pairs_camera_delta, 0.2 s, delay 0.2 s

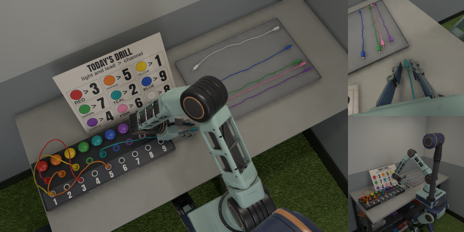R 71 51 1207, 68 9 72, 24 91 -34, 29. Base. Camera 1178, -1 -35 -94

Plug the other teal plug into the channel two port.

position x=+0 y=+1 z=+0 rotation rx=+0.0 ry=-0.1 rz=+0.0 grip=-20 | base forward=+0 left=+0 turn_left=+0.0
